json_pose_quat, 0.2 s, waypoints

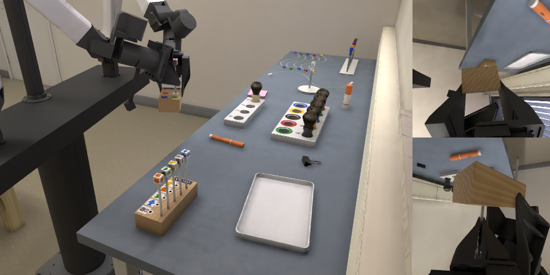R 439 8 948, 60 71 -37, -75 66 2, 5. L 413 36 907, 21 -74 -64, 96 27 0, 60. Camera 754 -863 1246, -22 86 -46, 97 25 0
{"right": {"position": [0.439, 0.008, 0.948], "rotation": [0.506, -0.337, 0.756, 0.240], "gripper": 0.005}, "left": {"position": [0.413, 0.036, 0.907], "rotation": [0.339, 0.545, 0.721, -0.260], "gripper": 0.060}}

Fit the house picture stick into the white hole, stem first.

{"right": {"position": [0.441, 0.008, 0.948], "gripper": 0.003}, "left": {"position": [0.414, 0.036, 0.907], "rotation": [0.335, 0.545, 0.723, -0.262], "gripper": 0.050}}
